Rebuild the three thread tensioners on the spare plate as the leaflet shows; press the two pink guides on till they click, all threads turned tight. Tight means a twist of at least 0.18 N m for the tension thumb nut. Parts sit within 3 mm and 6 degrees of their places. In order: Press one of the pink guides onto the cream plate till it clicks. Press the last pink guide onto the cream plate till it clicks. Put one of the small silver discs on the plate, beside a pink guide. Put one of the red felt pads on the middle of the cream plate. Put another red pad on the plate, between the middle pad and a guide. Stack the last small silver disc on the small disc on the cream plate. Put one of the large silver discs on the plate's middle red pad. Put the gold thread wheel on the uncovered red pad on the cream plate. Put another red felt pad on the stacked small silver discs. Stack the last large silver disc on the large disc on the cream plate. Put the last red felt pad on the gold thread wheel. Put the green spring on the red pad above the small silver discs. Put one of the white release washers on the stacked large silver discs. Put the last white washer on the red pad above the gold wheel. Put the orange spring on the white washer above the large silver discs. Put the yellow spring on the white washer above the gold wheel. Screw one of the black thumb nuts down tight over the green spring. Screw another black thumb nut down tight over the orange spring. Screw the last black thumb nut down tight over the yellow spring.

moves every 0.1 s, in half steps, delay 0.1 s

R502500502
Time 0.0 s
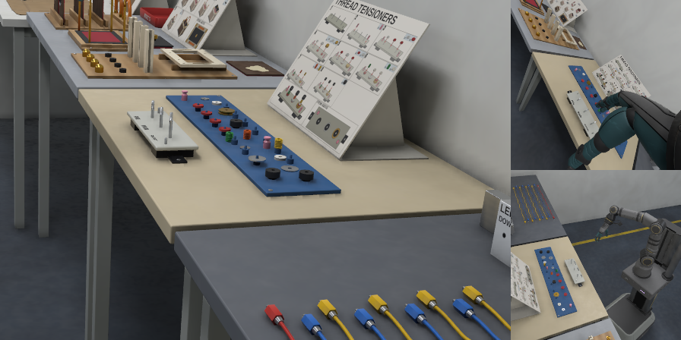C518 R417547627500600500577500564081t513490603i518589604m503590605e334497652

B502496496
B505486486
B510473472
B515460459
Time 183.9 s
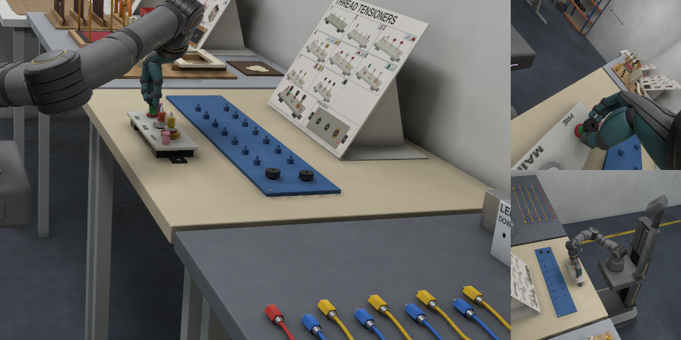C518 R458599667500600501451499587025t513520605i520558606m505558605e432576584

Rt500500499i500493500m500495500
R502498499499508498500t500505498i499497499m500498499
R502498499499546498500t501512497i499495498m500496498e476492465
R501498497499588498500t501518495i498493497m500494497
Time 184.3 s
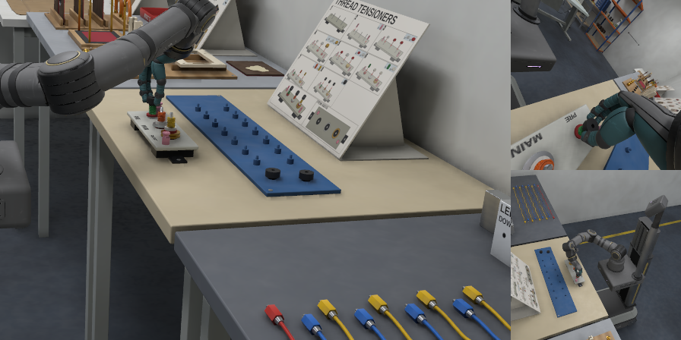C518 R458599667500600501439499579019t513522605i521553606m505555606e434576587

R501498497500614500500t501518495i498492497m500492497
R502498499500622500500i498491497e419436435
R502496499500624500500
R502496499502624499500
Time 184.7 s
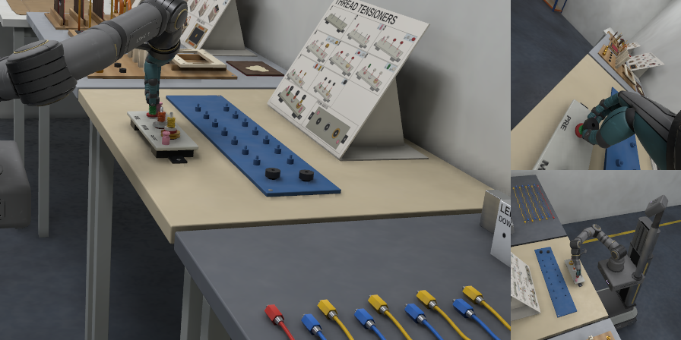C518 R458599667500600499496501600017t513525604i520554606m505556605e423569575

R502496499502624499500e399366516
R502498499502624499500
R502498499502624499500
R501498497502624499500
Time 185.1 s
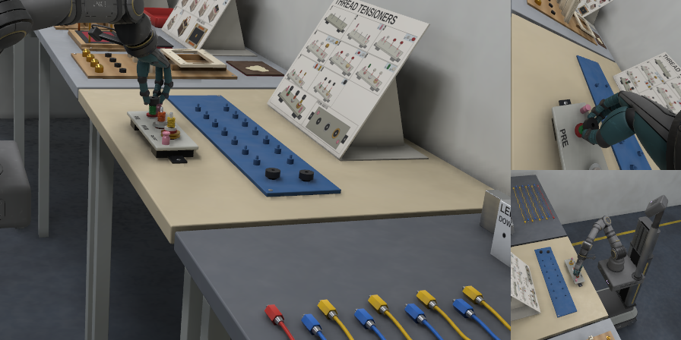C518 R458599667500600499568501574017t513525604i520554606m505556606e405546577

R503498496500624500500
R503498496500626500500
R503498496499626498500
R500498496499626498500
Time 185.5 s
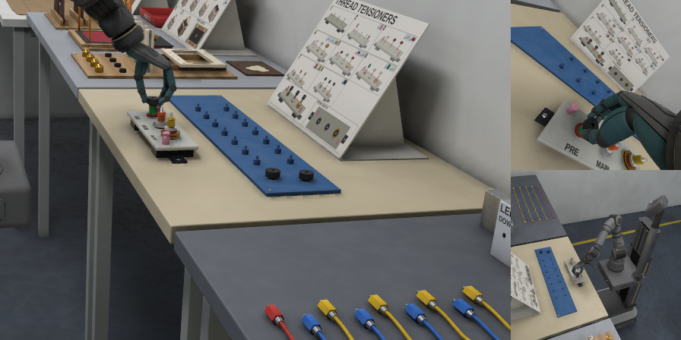C518 R458599667499600500600501505017t514525605i520554606m505556605e392527600

R502496495497624499500
R502494495497624499500e436522705
R501496497499624498500
R500498496500624500500e506562653
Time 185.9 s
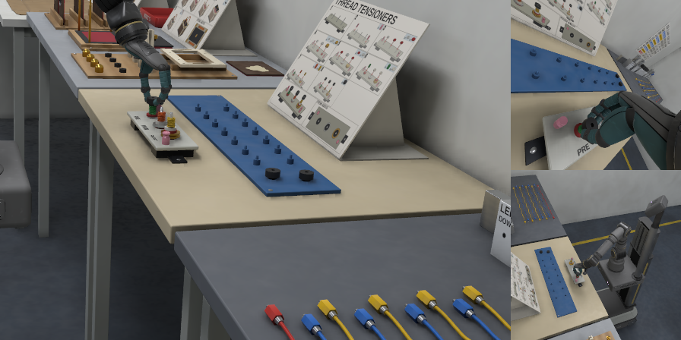C518 R458599667500600500574500433017t515524605i520554606m505555605e381524634

R498498496500624500500
R498498496500624500500t498517494i499491497e558568594
R499498498498624501500
R499498498499618503500e578558544
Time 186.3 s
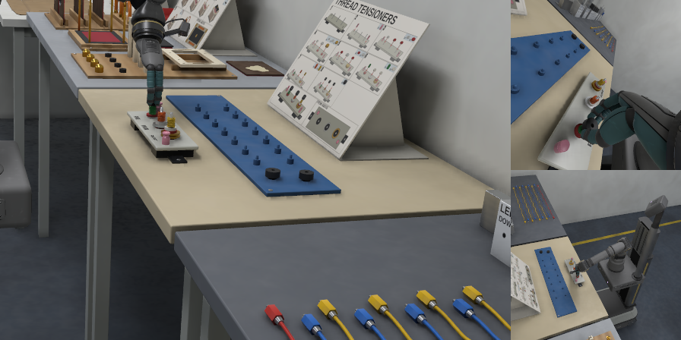C518 R459599667501600501495501400017t514524605i520553605m505554605e388539662

R499498498499582503500
R498496496501540502500
R496496497
R497496499500502500500
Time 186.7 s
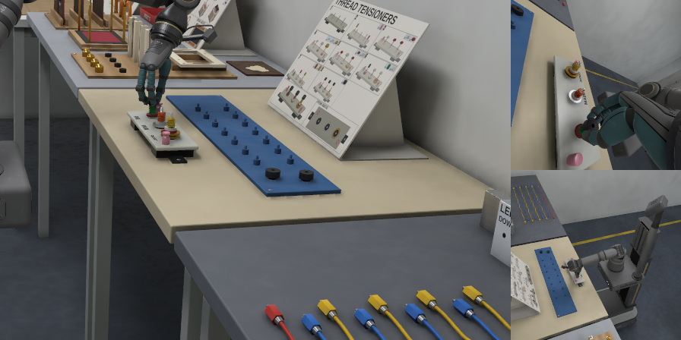C518 R459599667500600500452500412017t512524605i521552605m505555605e395544665

hold
hold
Rt501513496i499495498m500494497
R497496499500492500500t500504499i500498499m500498499
R496496497500454500500t500499500i500501500m500501500
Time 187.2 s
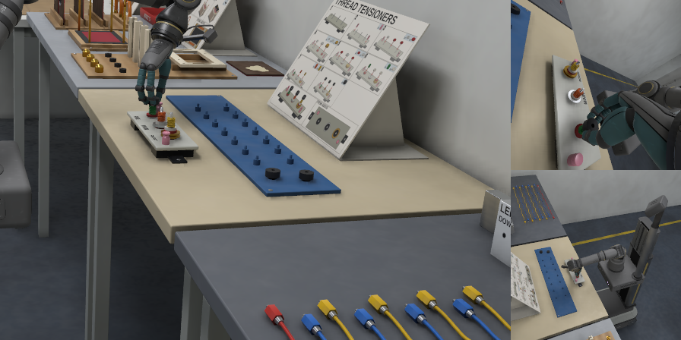C518 R459599667500600500451500413018t512524605i521553605m506555605e396544665

R498498496500412500500t500499500i500501500m500501500e442458473
R499498498500382500500t499499500i500502500m500502500
R499498498500372500500t498499500i500503500m500503500e429432424
R499498498500372500500t498498499i500503500m500503500
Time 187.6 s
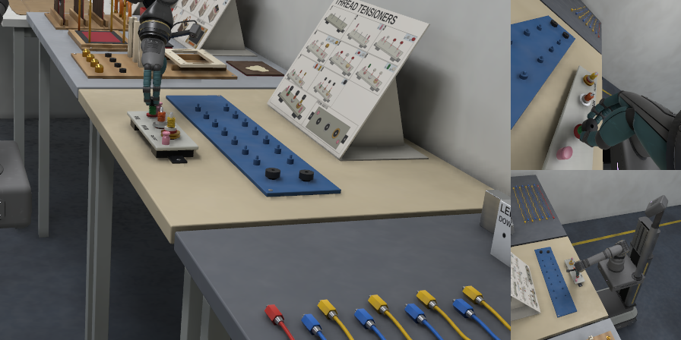C518 R459599667500600500503500400023t514520605i521555605m506557605e387538661

R501498497499372498500e466430367
R502500499499376498500
R500502500498378501500
R500506500499380503500i500502500e581488289
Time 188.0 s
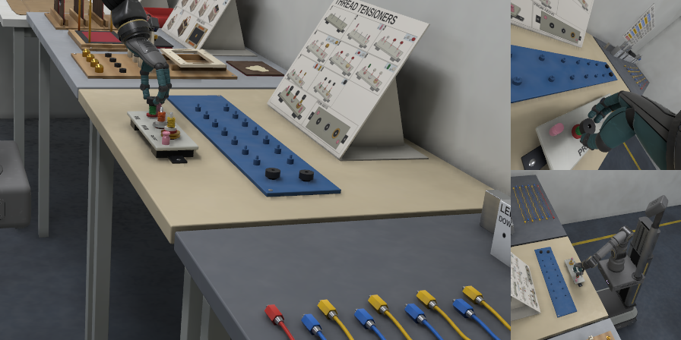C518 R458598666500600500573500432027t512519604i521557605m506559605e380525639

R501506502501378502500t500501500i499501500m500499500
R503500501504376498500i499501500
R501496502504374498500e548568336
R502498499502374499500
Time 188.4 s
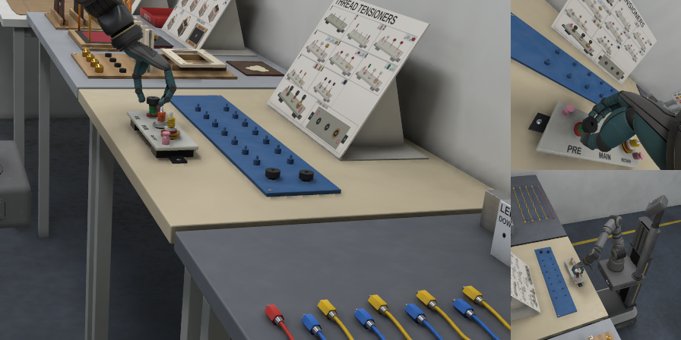C518 R458599667499600500600501504027t512519604i520559605m506559605e394527602

R502498499501374497500
R504500498502374499500
R502500499500374500500
R502502499500374500500
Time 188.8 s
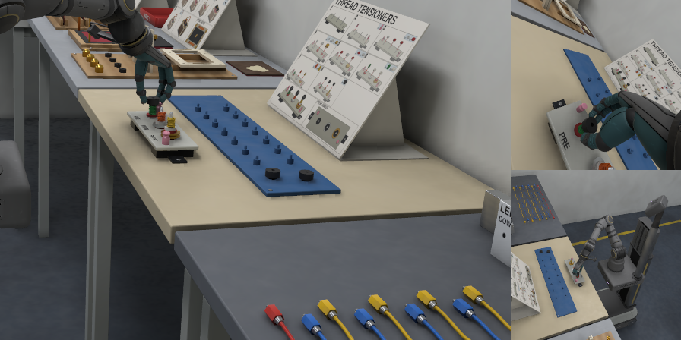C518 R458599666500600500567500575027t512520604i520559605m506559605e404545577

R502502499500374500500e599634498
R503500501500372500500
R501500502500372500500
R500500500500372500500e581552578
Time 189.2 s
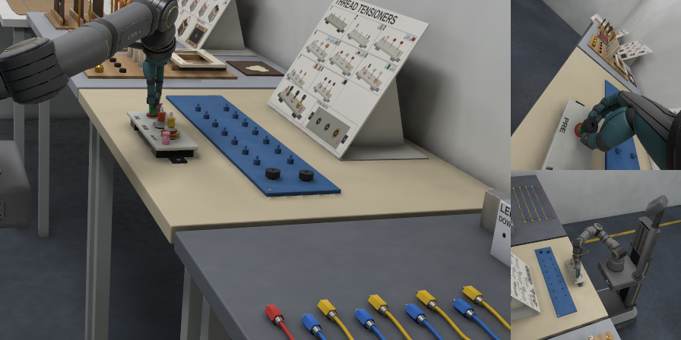C518 R458599666500600500493500600027t512520604i520559605m506559605e422569574

R500500500500374500500
R500500500499374498500
R500498500499372498500e549480608
R500498500497372499500e528444607
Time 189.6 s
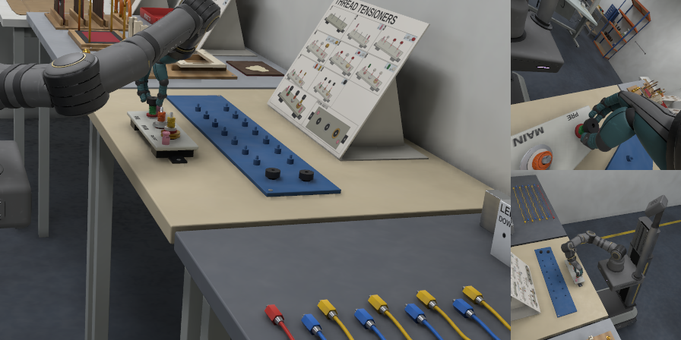C518 R458599666500600501423499564027t512520604i520559605m506559605e435577590

R500496500497376499500i500498500m500498500e510422602
R502494499499412498500t500504501i500495500m500495500e498432572
R502492499499456498500i500495500m500495500
Rt500499500i500495500m500495500e492474511
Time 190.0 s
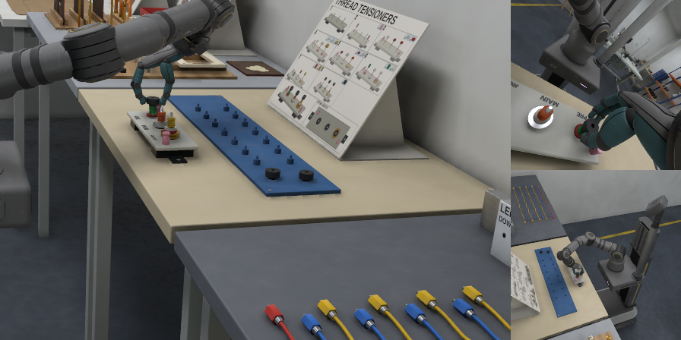C518 R458599667499600501400499501023t512520605i520556605m506555605e439567607

R499498498499500498500i500495500m500499500
R499500498499510498500t501510498i499497499m499496498e488474495
R502504499499522498500t502520495i498493497m499492496e485472487
R502502499499554498500t502523494i498491497m499491496
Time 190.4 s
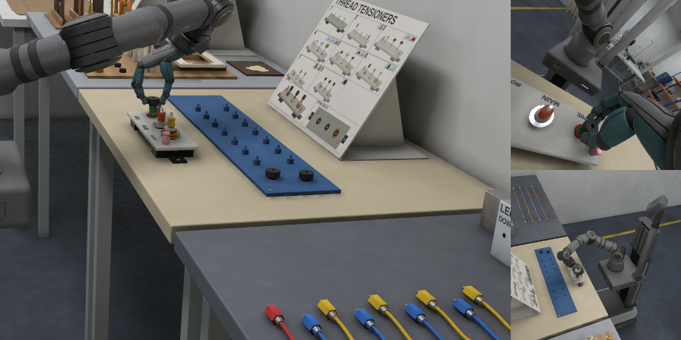C518 R458599667500600500400500502020t512521605i520553605m505554605e438563608

R502502499500592500500t502519495i499492498m500492497
R501500497500618500500t503519494i499491497
R501500497500628500500t503521493i498490496m500490496
R501500497500630500500t504523492i498489496m499489495
